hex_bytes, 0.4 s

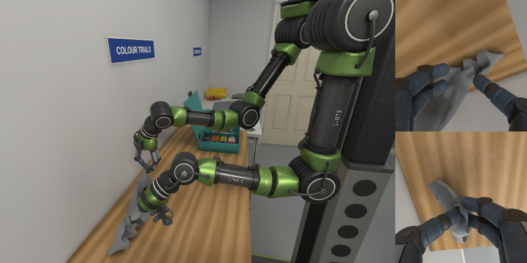R -197 441 690, -1 100 0, 97 1 -24, 0, tips 0 -5 141, 12 8 144, -12 7 144. L -159 499 488, -30 91 28, -79 -8 -60, 29, tips 0 24 145, 12 -23 147, -12 -23 146. Base. Camera 1494, 0 38 92, 100 0 0

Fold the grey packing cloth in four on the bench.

87F8325D58277D581DFFF8008008008008008008008008007987247C787365E84FC3C800800800800800800800800800800800800
